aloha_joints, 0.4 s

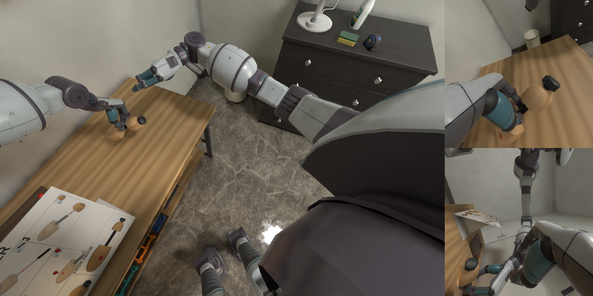R joints 55 32 -39 80 -46 75 54, 702 -29 292, 26 86 -44, -66 50 57, 29, tips 21 24 153, 22 92 155, 9 55 93. L joints 99 36 -112 86 82 -44 19, 733 123 113, -25 13 -96, -77 57 28, 7, tips 18 -45 152, 31 -73 156, 4 -72 154. Torso joints 533. Base. Camera 128 -33 749, 39 -23 -89, -51 -86 0
[1.724, 0.629, -1.950, 1.497, 1.432, -0.769, 0.333, 0.06, 0.018, -0.045, 0.152, 0.031, -0.073, 0.156, 0.004, -0.072, 0.154, 0.966, 0.551, -0.680, 1.391, -0.810, 1.309, 0.949, 0.24, 0.021, 0.024, 0.153, 0.022, 0.092, 0.155, 0.009, 0.055, 0.093, 0.533, 0.000, 0.000, 0.000]

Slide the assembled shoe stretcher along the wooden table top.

[1.723, 0.631, -1.948, 1.496, 1.438, -0.769, 0.328, 0.00, 0.029, -0.080, 0.137, 0.029, -0.043, 0.142, 0.006, -0.062, 0.148, 0.965, 0.551, -0.680, 1.393, -0.810, 1.309, 0.950, 0.24, 0.022, 0.024, 0.153, 0.022, 0.092, 0.155, 0.009, 0.055, 0.093, 0.533, 0.000, 0.000, 0.000]
